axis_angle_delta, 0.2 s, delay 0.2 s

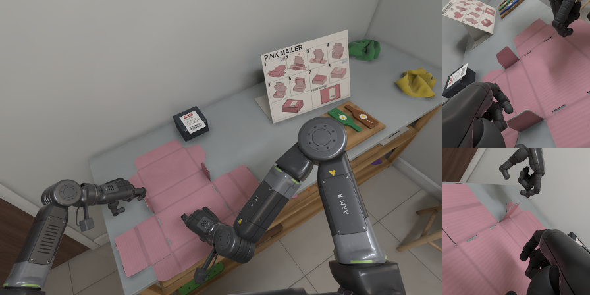R 450 -29 821, 24 3 -97, 92 33 24, 29, tips 16 17 107, 16 78 107, 6 44 74, -10 40 66, -21 39 59. L 629 119 852, 1 -4 -100, -11 99 -4, 29, tips 16 -17 107, 16 -77 108, 6 -44 74, -10 -40 66, -21 -39 60. Base. Camera 164 -11 1561, 56 -26 -78, -51 -86 -8

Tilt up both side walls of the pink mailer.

right position: 4.4 -0.8 1.4; rotation: -0.47 0.56 0.68 17.8; gripper: 2.9; thumb: 0.0 0.0 0.0; index: 0.0 0.0 0.0; middle: 0.0 0.0 0.0; ring: 0.0 0.0 0.0; little: 0.0 0.0 0.0
left position: -2.7 2.7 -0.3; rotation: -0.87 0.36 -0.35 0.8; gripper: 2.9; thumb: 0.0 0.0 0.0; index: 0.0 0.0 0.0; middle: 0.0 0.0 0.0; ring: 0.0 -0.1 0.0; little: 0.1 0.0 -0.1
base: 0.0 0.0 0.0
